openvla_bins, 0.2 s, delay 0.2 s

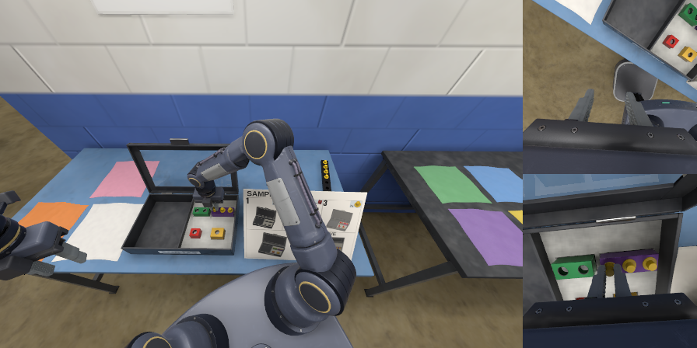R -206 148 764, 0 66 75, 100 1 -1, 12. L -434 197 383, 0 66 75, 91 -32 27, 50. Base. Head -24 49. Camera 750, 0 -66 -75

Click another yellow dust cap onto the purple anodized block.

128 129 130 128 128 128 0 128 128 128 128 128 128 115 128 128 128 128 128
